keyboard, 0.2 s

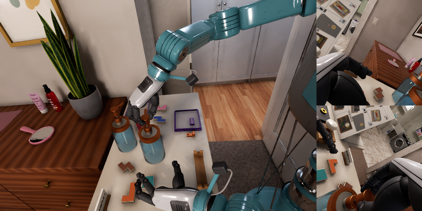R -86 332 392, -11 98 13, -86 -3 -51, 15, tips 15 32 124, 24 61 125, 5 62 124. L -62 416 260, -34 31 89, 93 0 36, 90, tips 15 6 124, 24 -96 127, 7 -101 125. Camera 521, -9 59 80, 99 14 0

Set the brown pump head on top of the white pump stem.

R> r1 s1 x14 thumb 0 -1 0
